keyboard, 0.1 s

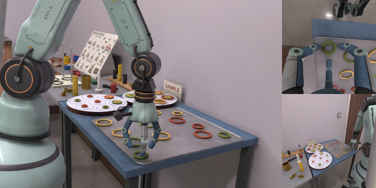R 22 382 794, 0 100 1, -9 -1 100, 57, tips 0 -36 147, 32 18 147, -32 18 147. Base. Camera 419, 1 26 96, 100 -5 0

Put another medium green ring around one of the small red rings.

> f6 s1
